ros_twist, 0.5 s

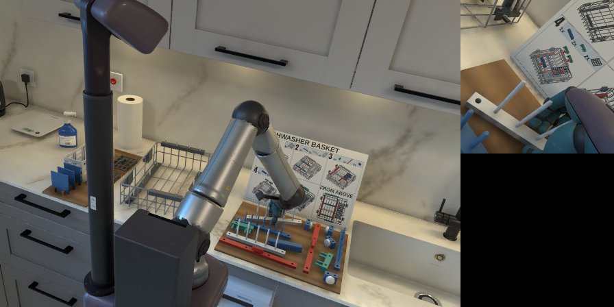R 572 -140 24, 8 3 -100, 93 35 9, 24, tips 15 27 124, 21 67 126, 4 67 125, -12 67 122, -28 69 109. Base. Camera -632 -269 900, 85 23 -47, 33 -94 13

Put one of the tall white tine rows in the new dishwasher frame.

twist: {linear: {x: 0.000, y: 0.000, z: 0.000}, angular: {x: 0.00, y: 0.00, z: 0.00}}
gripper: {position: 0.000}
thumb: {thumb_x: 0.001, thumb_y: 0.005, thumb_z: 0.001}
index: {index_x: 0.000, index_y: -0.013, index_z: 0.001}
middle: {middle_x: 0.000, middle_y: -0.016, middle_z: 0.000}
ring: {ring_x: 0.000, ring_y: -0.018, ring_z: 0.000}
little: {little_x: 0.000, little_y: -0.016, little_z: 0.000}
cmd_vel: {linear: {x: 0.000, y: 0.000}, angular: {z: 0.000}}
